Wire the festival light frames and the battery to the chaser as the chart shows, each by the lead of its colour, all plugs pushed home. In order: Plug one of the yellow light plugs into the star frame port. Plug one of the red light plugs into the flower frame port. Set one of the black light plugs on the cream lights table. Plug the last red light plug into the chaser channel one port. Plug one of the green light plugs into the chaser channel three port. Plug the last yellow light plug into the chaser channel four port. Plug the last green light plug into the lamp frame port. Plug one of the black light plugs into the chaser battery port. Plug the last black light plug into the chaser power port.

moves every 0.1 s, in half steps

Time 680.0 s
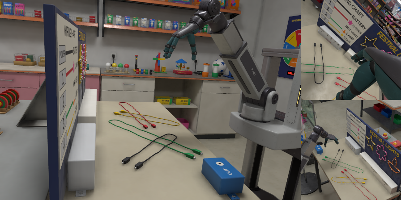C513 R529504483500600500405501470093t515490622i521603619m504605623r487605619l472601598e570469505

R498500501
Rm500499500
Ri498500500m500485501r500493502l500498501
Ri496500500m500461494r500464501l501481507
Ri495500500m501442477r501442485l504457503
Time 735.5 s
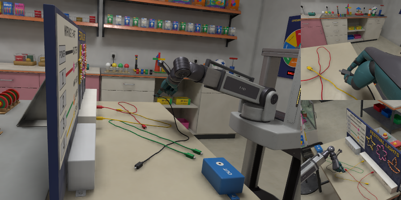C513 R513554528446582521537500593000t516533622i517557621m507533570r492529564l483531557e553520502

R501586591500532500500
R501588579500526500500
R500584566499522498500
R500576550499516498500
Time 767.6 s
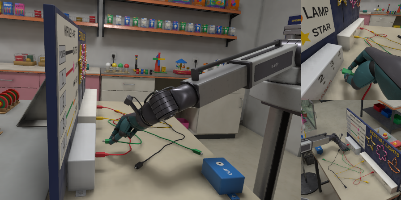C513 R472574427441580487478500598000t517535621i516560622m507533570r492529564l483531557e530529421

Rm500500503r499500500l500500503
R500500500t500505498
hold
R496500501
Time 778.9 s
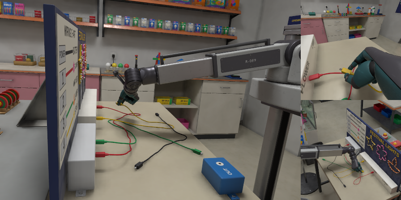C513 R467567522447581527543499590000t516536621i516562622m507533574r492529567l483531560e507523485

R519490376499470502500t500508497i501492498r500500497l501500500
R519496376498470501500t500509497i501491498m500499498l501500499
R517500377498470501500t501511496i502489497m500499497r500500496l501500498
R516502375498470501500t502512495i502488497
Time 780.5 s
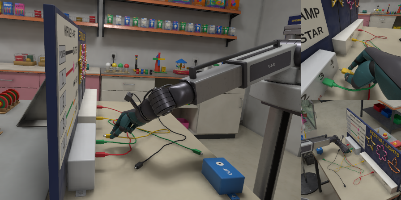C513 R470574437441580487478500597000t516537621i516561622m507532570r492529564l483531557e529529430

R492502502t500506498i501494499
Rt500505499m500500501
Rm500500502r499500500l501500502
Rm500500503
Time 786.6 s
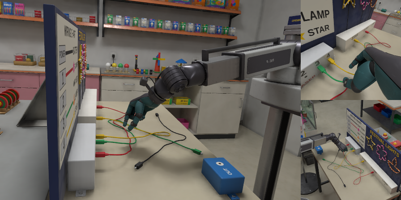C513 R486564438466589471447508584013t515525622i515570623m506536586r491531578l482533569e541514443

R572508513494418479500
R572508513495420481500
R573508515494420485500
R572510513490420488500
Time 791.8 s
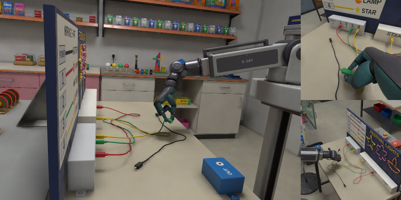C513 R520565471533583454407522472000t517536621i516561622m507533572r492529565l483531558e552513504

R420496608509552504500t501512495i502486496
R422498607509552504500m500500499r500500498l501500500
R422500607510552506500t501514495i502485496
R424502607508550506500
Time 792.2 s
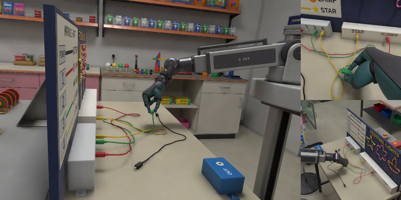C513 R505564491517585451402522504000t517536621i516560622m507533571r492529564l483531557e547512516

R427502608508550506500
R427502608508550506500
R425504609507550509500t501516494i502488496
R427506608507550509500
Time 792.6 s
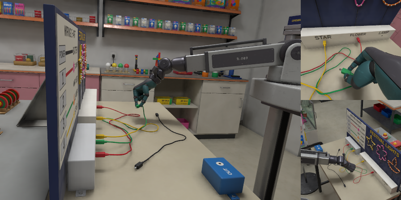C513 R487565516493588453411516543000t517535622i516559622m507533570r492529564l483531557e540512526

R429506608505550509500
R429504608505548511500
R429506609506548513500
R429508608504548513500i502485496
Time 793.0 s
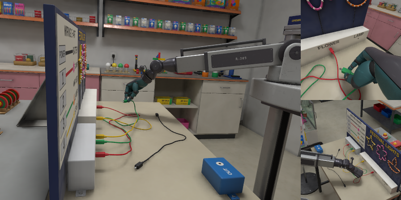C513 R472566540472588461431509571000t518537621i516560622m507533570r492529564l483531557e531515535

R431508607504546513500
R431508609504546513500
R431510607502546514500
R431512603502544514500
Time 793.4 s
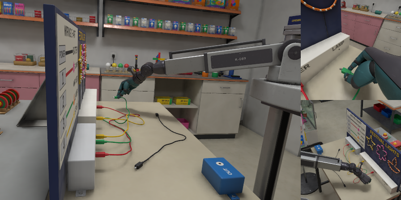C513 R459567560455585472453504588000t518536621i516560622m507533570r492529564l483531557e518520545

R435516593502538514500
R436522568501530512500
R438528536502520508500
R445528511
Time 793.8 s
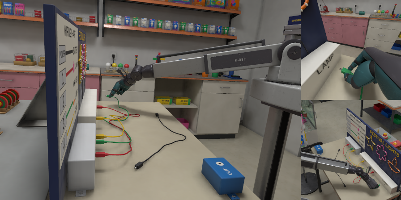C513 R445571578443581485476501597000t518536621i516560622m507533570r492529564l483531557e504527552

R458522499502504501500
R476512494t500514494i502488496
Rt499509496i501492498m500500499l501500500
Rt499506498i501494499m500500501l501500501
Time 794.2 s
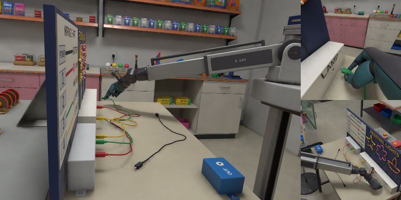C513 R437574578442580487479500598000t517537621i516561622m507533570r492529564l483531557e498530551

Rm500500502r499500500l501500502
Ri501492498m500500503l501500503
Rr499500501
hold
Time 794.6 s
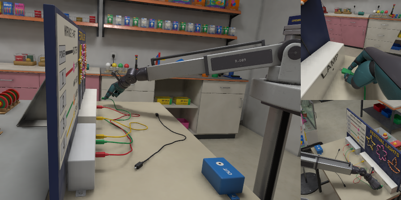C513 R438574578442580487479500598000t517536621i516561622m507533573r492529566l483530558e498530551

R499500498
hold
hold
R492500494499496498500
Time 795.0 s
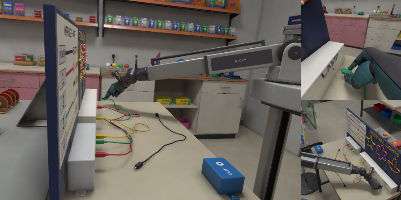C513 R438574578442580487479500598000t517536622i516561622m507533573r492529566l483530559e498530551

R485500492501494496500
R483500492501494496500
R484500494501494498500
R486500496
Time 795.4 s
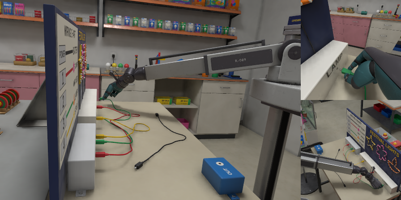C513 R435575577444582485475500597000t517536622i516561622m507533573r492529566l483530559e495529551

R488500495
R491500496500502500500
R491498496
R493498496500502500500
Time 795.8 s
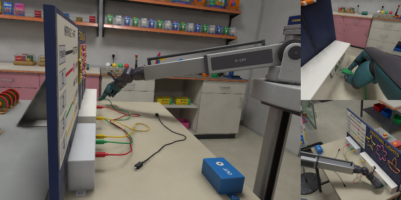C513 R433575576444582486475500597000t517536621i516561622m507533573r492529566l483530559e493529550

R495500495500502500500t501508497m500500501
R495502495500502500500t501509497i501491498m500500499r500500498
Rt502511496i502489497m500500498r500500497l500501500
Rt502511496i502487497l500501499
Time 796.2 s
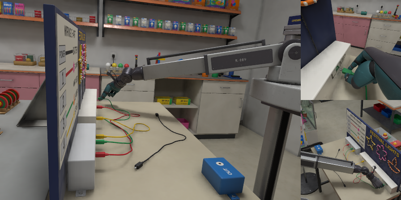C513 R432575576444582486476500597000t516537621i516561622m507533572r492529566l483531558e492529550

Rt502512495i502485496m500500498
Rt503518493i503481494m500500499l501500500
Rt505529484i506470487m500500501l501500501
R495502497500502500500t506536478i508463481m500500501
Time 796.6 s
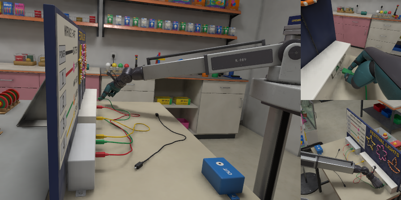C513 R432575576444582486476500597000t517537621i516560622m507533571r492529564l483531557e492529550

R493502496m500500499
R492502494500504500500t506536478i508462480l501500500
R490502493500506500500
R487502491500508500500i508463481
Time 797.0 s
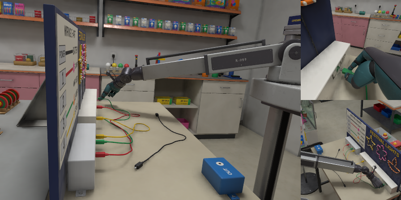C513 R432575576444582488480500598000t516538621i516560622m507533570r492529564l483531557e491529548

R485502490500510500500
R485502490500510500500
R483504490500506500500
R481504491
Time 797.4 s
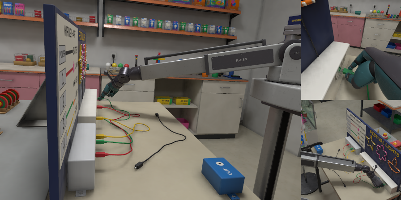C513 R431574575444582492486500599000t514539620i516561622m507533570r492529564l483531557e488529546

hold
hold
R495504495500494500500
R498502499500490500500
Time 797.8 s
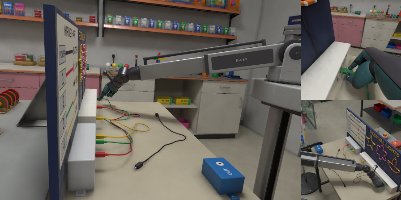C513 R430575575444582491485500599000t515539620i516561622m507533570r492529564l483531557e488529546

R500502500501488502500
R502502501501490502500
R502500499500494500500
Rt507531482i508464483r500500498l501500500
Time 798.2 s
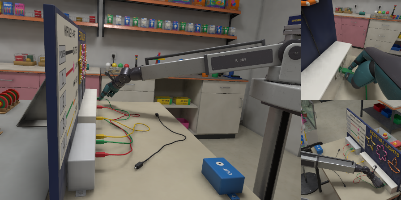C513 R431575575444582488479500598000t517539621i516561622m507533570r492529564l483531557e490529548

R499500498t505524488i505472489m500499499l501500499
Rt505523489i505473490
Rt503515493i503482494m500500499
R497500497t501506498i501494499m500501500r499500500l500500501
